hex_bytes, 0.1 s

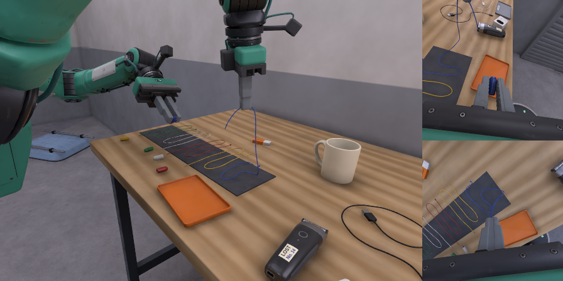R 74 131 533, 9 99 13, 19 12 -98, 0. L -93 181 595, 49 53 -69, -75 -15 -64, 13. Camera 338, 0 38 93, 100 0 0

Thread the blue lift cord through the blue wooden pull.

7FF80C77682983D8D7FFF8B07A68A08108D4798FFF
